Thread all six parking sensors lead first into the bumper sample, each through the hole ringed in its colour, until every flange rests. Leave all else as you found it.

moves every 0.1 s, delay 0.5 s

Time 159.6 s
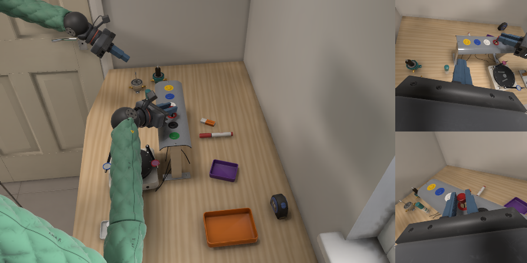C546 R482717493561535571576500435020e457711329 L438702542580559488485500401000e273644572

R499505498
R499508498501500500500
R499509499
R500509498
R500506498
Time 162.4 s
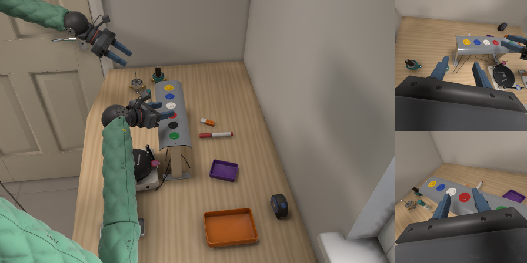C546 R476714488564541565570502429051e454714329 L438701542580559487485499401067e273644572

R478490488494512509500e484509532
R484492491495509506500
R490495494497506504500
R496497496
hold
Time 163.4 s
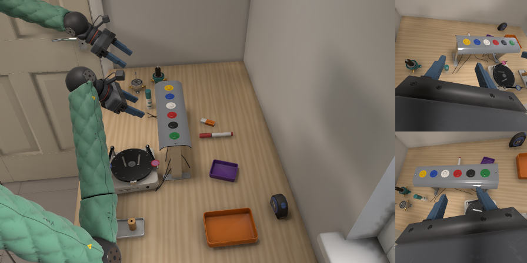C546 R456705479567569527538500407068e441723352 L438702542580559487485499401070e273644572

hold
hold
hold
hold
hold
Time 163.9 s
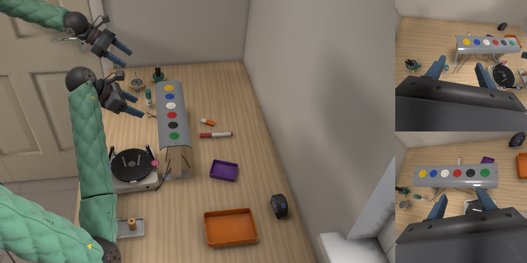C546 R455705479567569527538500407068e441723353 L438702542580559487485499401070e273644572

hold
hold
hold
hold
hold
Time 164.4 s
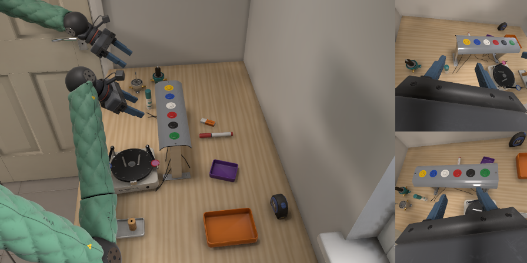C546 R455705479567569527538500407068e441723353 L438702542580559487485499401070e273644572

done
